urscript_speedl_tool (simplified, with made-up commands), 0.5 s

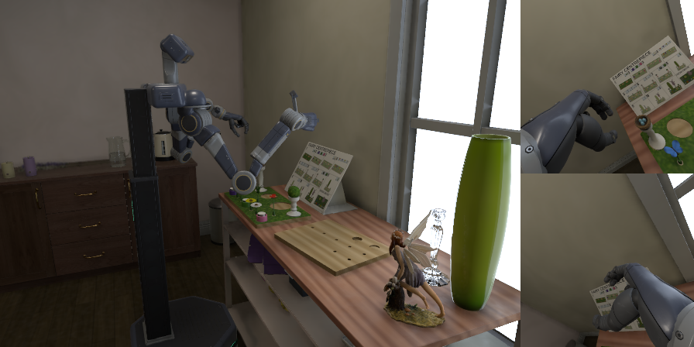R 181 191 1666, -21 20 95, 98 0 22, 67, tips 15 5 124, 24 87 126, 6 88 125, -10 41 66, -22 39 59. L -106 299 2028, 35 94 2, -90 34 -26, 28, tips 15 -26 124, 23 -68 125, 6 -69 125, -10 -41 66, -21 -39 59. Base. Camera 638, 0 25 97, 100 2 0

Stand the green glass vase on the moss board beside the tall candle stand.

right: speedl(in_tool([0.000, 0.000, 0.000, 0.00, 0.00, 0.00]), a=5)
right: rq_move(75)
right: set_thumb([0.000, 0.000, 0.000])
right: set_index([0.000, 0.000, 0.000])
right: set_middle([0.000, 0.000, 0.000])
right: set_ring([0.000, 0.000, 0.000])
right: set_little([0.000, 0.000, 0.000])
left: speedl(in_tool([0.080, -0.108, 0.022, 0.05, 0.54, -0.31]), a=5)
left: rq_move(180)
left: set_thumb([0.000, 0.000, 0.000])
left: set_index([0.000, 0.000, 0.000])
left: set_middle([0.000, 0.000, 0.000])
left: set_ring([0.000, 0.000, 0.000])
left: set_little([0.000, 0.000, 0.000])
set_base([0.000, 0.000, 0.000])
